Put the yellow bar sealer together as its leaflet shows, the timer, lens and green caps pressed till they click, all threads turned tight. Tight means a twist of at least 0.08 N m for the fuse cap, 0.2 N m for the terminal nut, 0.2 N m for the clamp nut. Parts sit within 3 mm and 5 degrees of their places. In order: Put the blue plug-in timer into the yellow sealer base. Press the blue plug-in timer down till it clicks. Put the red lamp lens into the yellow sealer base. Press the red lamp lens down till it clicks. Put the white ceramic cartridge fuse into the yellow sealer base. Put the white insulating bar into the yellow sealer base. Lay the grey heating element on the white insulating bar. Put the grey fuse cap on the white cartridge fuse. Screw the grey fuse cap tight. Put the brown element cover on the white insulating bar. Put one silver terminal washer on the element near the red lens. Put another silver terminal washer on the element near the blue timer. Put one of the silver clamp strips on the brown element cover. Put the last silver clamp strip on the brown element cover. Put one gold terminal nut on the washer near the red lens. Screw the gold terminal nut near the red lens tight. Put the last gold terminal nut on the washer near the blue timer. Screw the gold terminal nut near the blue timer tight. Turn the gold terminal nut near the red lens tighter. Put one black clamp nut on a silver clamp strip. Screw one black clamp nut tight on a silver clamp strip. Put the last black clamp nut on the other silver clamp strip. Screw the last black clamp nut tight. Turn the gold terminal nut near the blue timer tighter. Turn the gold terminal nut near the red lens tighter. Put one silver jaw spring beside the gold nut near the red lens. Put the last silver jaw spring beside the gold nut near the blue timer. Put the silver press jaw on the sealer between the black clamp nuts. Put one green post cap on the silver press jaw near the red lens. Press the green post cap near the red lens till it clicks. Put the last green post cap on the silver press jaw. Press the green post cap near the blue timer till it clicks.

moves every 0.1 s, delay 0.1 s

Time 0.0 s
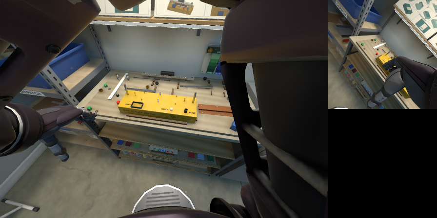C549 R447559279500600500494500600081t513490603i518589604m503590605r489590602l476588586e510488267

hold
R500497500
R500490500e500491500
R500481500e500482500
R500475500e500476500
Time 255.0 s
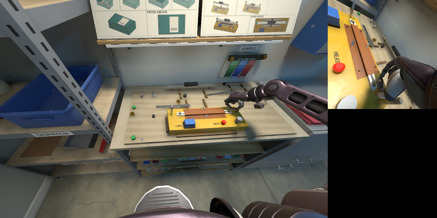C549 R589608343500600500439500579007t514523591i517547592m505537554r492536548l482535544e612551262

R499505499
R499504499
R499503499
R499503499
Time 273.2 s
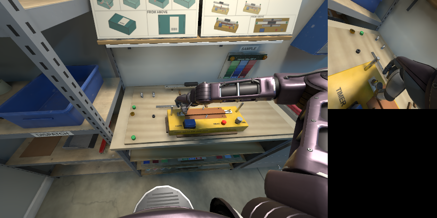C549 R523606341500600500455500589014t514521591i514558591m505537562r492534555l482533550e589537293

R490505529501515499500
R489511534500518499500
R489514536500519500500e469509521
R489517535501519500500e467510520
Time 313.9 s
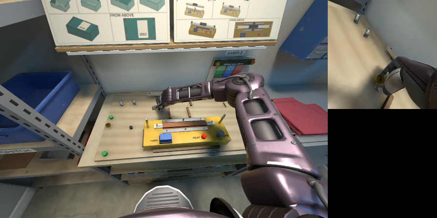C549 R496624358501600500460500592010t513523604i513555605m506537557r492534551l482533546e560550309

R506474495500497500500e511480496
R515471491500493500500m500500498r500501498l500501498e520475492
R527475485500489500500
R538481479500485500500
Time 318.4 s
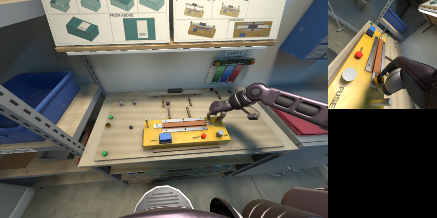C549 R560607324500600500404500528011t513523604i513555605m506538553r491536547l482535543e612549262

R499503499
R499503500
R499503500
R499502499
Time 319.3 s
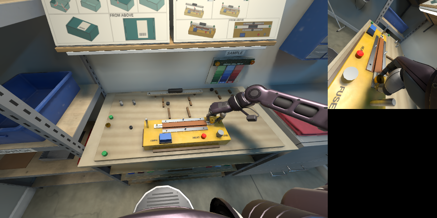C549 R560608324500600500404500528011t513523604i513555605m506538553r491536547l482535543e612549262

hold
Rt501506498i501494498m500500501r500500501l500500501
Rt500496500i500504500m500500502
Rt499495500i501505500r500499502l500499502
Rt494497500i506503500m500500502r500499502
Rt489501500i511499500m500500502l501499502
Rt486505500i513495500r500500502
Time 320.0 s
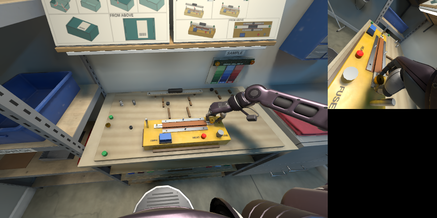C549 R560608324500600500404500528017t510519604i516559605m506538555r491535549l481534545e612549262

Rt489507500i509493500m500500502
Rt497509500i502492499l500500501
Rt505511499i496489498
Rt509512499i493488497r500500501
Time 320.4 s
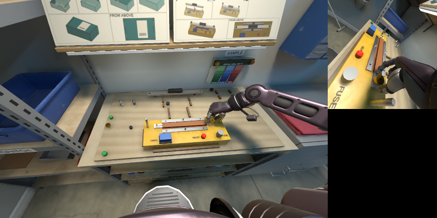C549 R560608324500600500404500528005t499527604i526551605m506538557r491535551l482534546e612549262

Rt510507500i494491498m500500501
Rt510506499
Ri495492497
Rt511507498i495492496l501500501
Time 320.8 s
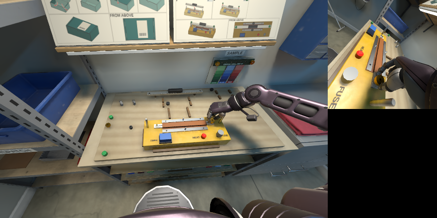C549 R560608324500600500404500528004t502527604i524550606m506538558r491535552l482534547e612549263

Rt511508497i494492496
Rt511509497i493491496
Rt511510496
Rt510511496i496489496
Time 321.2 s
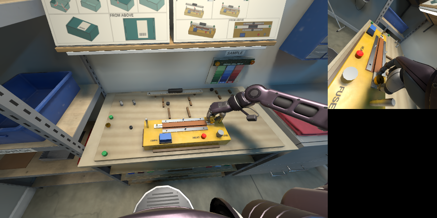C549 R560608324500600500404500528009t508524604i517554605m506538558r491535552l482534547e612549262

hold
Rt504500500i498501500
Rt502497500i498504500
Rt501496500i498505500
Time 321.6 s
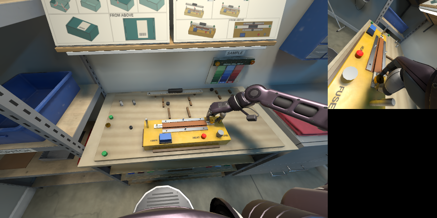C549 R560608324500600500404500528012t513522604i513555605m506538558r491535552l482534547e612549262

Rt497497500i502503500
Rt491499500i509500500
Rt486504500i514496500
Rt486507500i513494500
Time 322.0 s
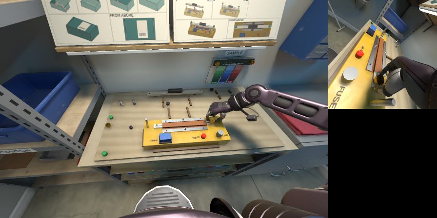C549 R560608324500600500404500528017t509519604i518558606m506538558r491535552l482534547e612549262

Rt493508500i506493500
Rt502510499i499490498
Rt509512499i494488497
Rt511508499i494490497
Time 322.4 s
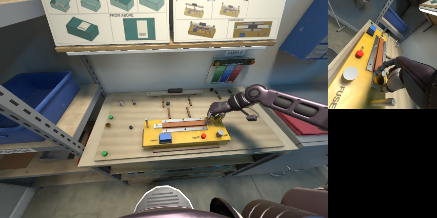C549 R560608324500600500404500528003t500528604i526550605m506538558r491535552l482534547e612549262

hold
Rt509507499i494492497
Rt510507498
Rt511508497i494492496
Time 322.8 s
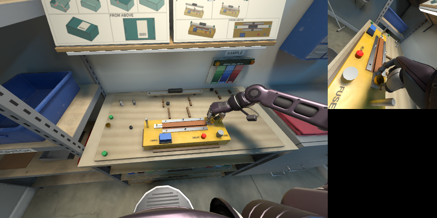C549 R560608324500600500404500528004t503527604i524551605m506538558r491535552l482534547e612549262

Rt511509497i493491496
Rt511509497
Rt511511497i494490497
hold
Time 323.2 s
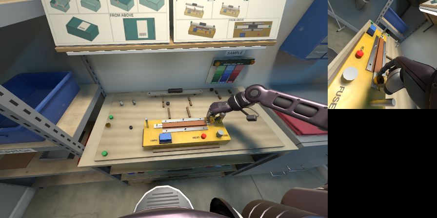C549 R560608324500600500404500528010t508524604i517554605m506538558r491535552l482534547e612549262

Rt505500500i496501500
Rt503498500i498503500
Rt502496499i499505499
Rt499496499i501503499
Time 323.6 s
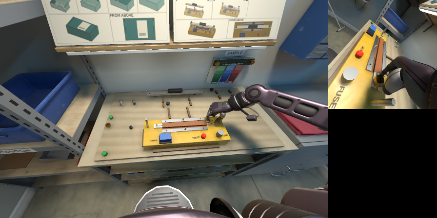C549 R560608324500600500404500528013t514521605i512557606m506538558r491535552l482534547e612549262

Rt493498500i506501500
Rt487502500i512497500
Rt485506500i514494500
Rt490508500i510493500
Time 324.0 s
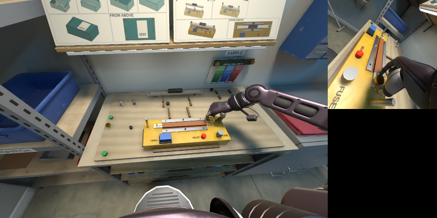C549 R560608324500600500404500528016t505520604i521558605m506538558r491535552l482534547e612549262

Rt499510500i502492499
Rt506512499i495489498
Rt510512498i493488496
Rt510507499i494491497
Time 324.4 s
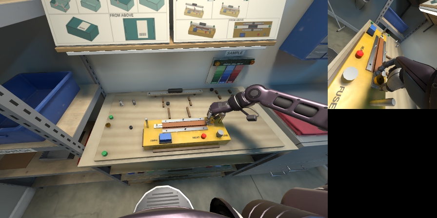C549 R560608324500600500404500528003t501529604i525550605m506538558r491535552l482534547e612549262

hold
Rt510507499i494492497
Rt511507498i494492497
Rt512508497i494492496
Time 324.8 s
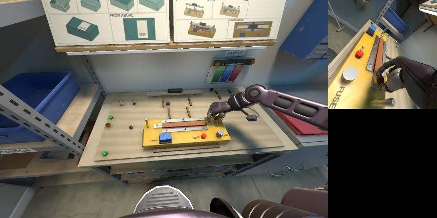C549 R560608324500600500404500528005t503527605i523551605m506538558r491535552l482534547e612549262

Ri494491496
Rt511511496i495490496
Rt510512496i496489496
Ri498489497
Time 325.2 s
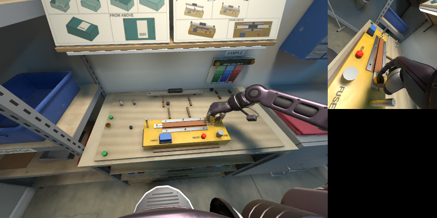C549 R560608324500600500404500528010t510523604i516554605m506538558r491535552l482534547e612549262

Rt503499500i497501500
Rt502496500i498504500
Rt501495500i499504500
Rt496497500i504503500
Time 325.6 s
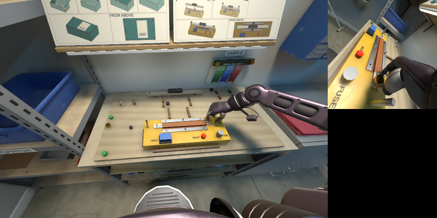C549 R560608324500600500404500528014t514521604i512557605m506538558r491535552l482534547e612549262

Rt489501500i510500500
Rt485505500i514495500
Rt486507500i512493500
Rt495508499i505492499
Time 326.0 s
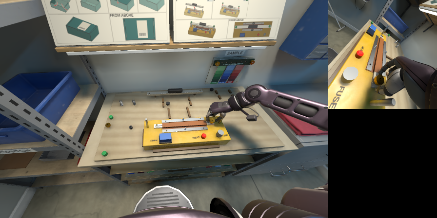C549 R560608324500600500404500528014t502521605i524557606m506538558r491535552l482534547e612549262

Rt504511499i498490498
Rt509513499i493488497
Rt511508499
hold
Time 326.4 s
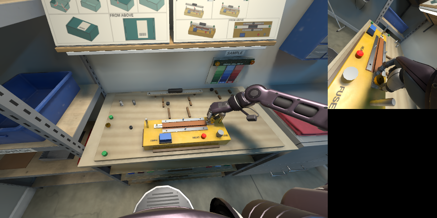C549 R560608324500600500404500528003t501528604i525550605m506538558r491535552l482534547e612549262

Ri494492497
Rt511507498i494492496
Ri493492496
Rt512509497i494491496
